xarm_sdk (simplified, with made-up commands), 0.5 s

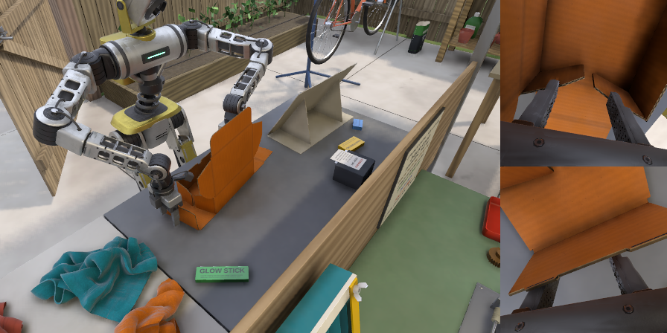R 454 -281 843, 0 0 -100, 100 -4 0, 59. L 422 64 885, 0 -1 -100, -99 -17 0, 60. Base. Camera 1125 -662 1659, -50 58 -64, 75 66 0
right.set_servo_cartesian([454.3, -281.2, 842.6, -179.8, -0.1, 87.6])
right.set_gripper_position(454)
left.set_servo_cartesian([421.7, 64.3, 884.9, -179.9, -0.4, -80.1])
left.set_gripper_position(466)
base.move(0.0, 0.0, 0.0)

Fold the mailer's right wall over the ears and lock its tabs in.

right.set_servo_cartesian([426.4, -252.0, 895.7, -179.9, -0.1, 40.7])
left.set_servo_cartesian([418.0, 66.2, 870.4, -181.7, 0.0, -80.3])
left.set_gripper_position(471)
base.move(0.0, -0.2, 0.0)
